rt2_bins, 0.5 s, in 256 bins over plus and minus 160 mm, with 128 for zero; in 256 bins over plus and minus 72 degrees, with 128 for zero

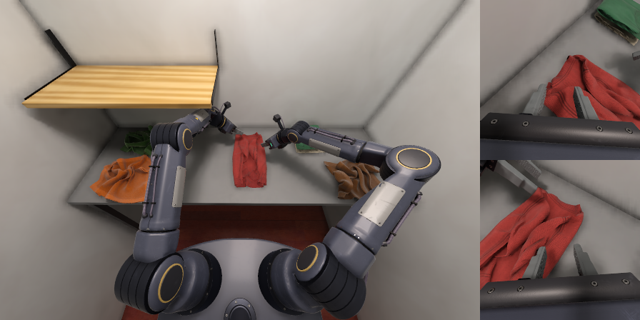R 622 -139 878, 51 38 -77, 64 -77 4, 44. L 723 8 866, 29 -65 -70, -84 -52 14, 44. Base. Head 0 52. Camera 49 -1 1468, 61 0 -79, 0 -100 0

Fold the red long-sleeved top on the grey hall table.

0 163 131 125 135 128 143 153 141 130 119 131 122 115 152 128 128 128 128 128
